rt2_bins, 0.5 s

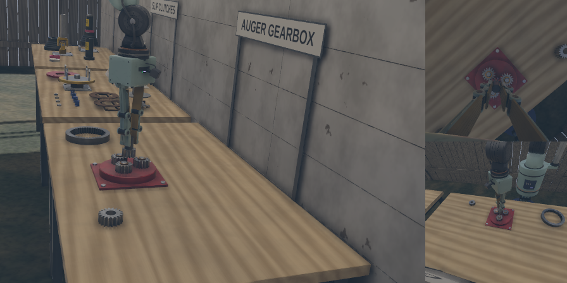R 663 -214 126, 0 0 -100, -76 -65 0, 23. Camera 393 -1559 546, 35 89 -29, 93 -34 10

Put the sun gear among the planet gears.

0 128 128 118 128 128 130 255
